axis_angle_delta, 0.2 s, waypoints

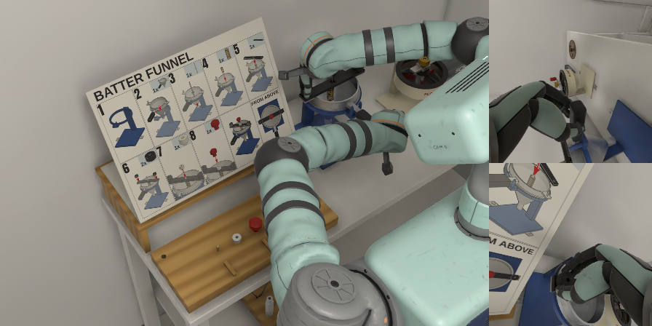R 598 -193 221, 0 1 -100, 83 -55 -1, 20, tips 13 23 104, 21 55 106, 6 57 105. L 443 -270 186, 71 0 -71, 0 100 0, 18, tips 12 -23 104, 17 -54 105, 3 -55 104. Base. Camera -239 542 1230, 55 -37 -75, -57 -82 -1

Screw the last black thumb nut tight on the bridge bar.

right position: 0.0 0.0 0.0; rotation: -0.02 0.00 -1.00 27.5; gripper: 0.5; thumb: 0.0 0.3 -0.1; index: -0.1 -0.2 -0.1; middle: 0.0 -0.2 -0.1
left position: 0.1 0.0 0.0; rotation: -0.29 -0.76 0.58 0.1; gripper: 0.4; thumb: 0.2 -2.4 -0.9; index: 0.0 1.7 -0.7; middle: 0.1 0.9 -0.4
base: 0.0 0.0 0.0
